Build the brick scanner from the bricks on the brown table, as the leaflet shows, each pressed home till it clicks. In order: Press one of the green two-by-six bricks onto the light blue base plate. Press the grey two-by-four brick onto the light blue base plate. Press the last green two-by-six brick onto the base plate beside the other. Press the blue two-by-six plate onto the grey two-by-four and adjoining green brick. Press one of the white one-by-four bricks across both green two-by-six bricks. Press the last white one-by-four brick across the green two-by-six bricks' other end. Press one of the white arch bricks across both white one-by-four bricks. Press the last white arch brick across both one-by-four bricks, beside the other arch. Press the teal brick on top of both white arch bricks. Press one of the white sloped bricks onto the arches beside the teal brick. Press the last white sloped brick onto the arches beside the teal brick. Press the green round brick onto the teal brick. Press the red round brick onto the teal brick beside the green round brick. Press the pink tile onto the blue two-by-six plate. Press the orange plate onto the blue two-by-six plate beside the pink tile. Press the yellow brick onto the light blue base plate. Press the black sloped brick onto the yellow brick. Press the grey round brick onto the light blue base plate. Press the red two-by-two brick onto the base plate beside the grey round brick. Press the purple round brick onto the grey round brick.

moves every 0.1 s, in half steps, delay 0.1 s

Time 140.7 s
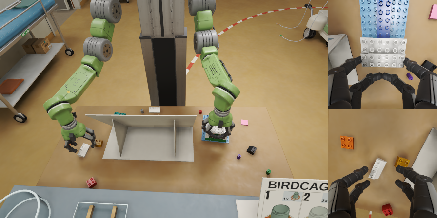C547 R396689379500600500596500528062t519461646i518539647m482539647r482462647e423609449 L549686384500600501598500482089t518553646i518449646m482494639r482507639e541614459

hold
L503502502
L500500503
L498500503
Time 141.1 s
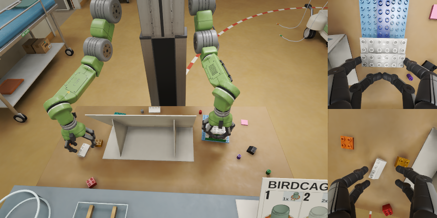C547 R396689379500600500596500528062t519461646i518539647m482539647r482462647e423609449 L549686384500600501598500482089t518553646i518448646m482494639r482507639e541614459

hold
L502502501
L502504501
L502504501
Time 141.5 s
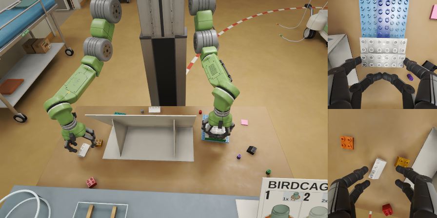C547 R396689379500600500596500528062t519461646i518539647m482539647r482462647e423609449 L549686384500600501598500482089t518553646i518448646m482494639r482507639e541614460

L502506501
hold
hold
L500510503
